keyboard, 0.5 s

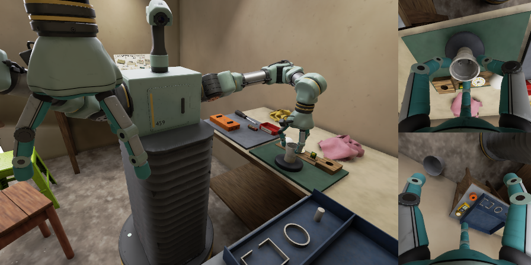R -140 155 233, 0 100 0, 83 0 55, 142, tips 0 -82 147, 71 41 147, -71 41 147. L 388 387 661, 0 100 0, -79 0 61, 52, tips 0 33 146, 25 -21 146, -34 -14 146. Base. Camera 489, 1 46 89, 100 -3 0

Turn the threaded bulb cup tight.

R> d1 L> d1 z15 thumb 0 12 1 index 13 -5 2 middle -9 -6 1
